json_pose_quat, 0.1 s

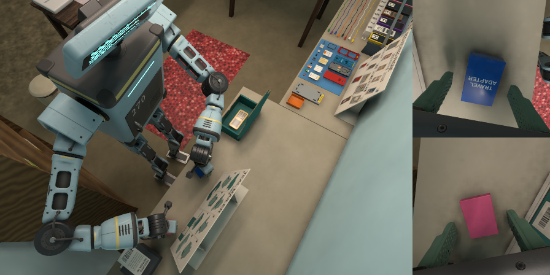R 357 -406 32, -1 0 -100, 92 38 -1, 72. L 383 -96 37, 1 1 -100, -91 41 0, 80. Base. Camera 560 -356 1120, -20 35 -92, 90 44 -3
{"right": {"position": [0.357, -0.406, 0.032], "rotation": [0.006, -0.555, -0.832, 0.004], "gripper": 0.072}, "left": {"position": [0.383, -0.096, 0.037], "rotation": [0.004, -0.543, 0.840, 0.001], "gripper": 0.080}, "base": [0.000, 0.000, 0.000]}

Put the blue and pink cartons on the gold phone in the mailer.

{"right": {"position": [0.356, -0.407, 0.011], "rotation": [0.005, -0.555, -0.832, 0.003]}, "left": {"position": [0.384, -0.095, 0.014], "rotation": [0.006, -0.545, 0.838, 0.001]}}
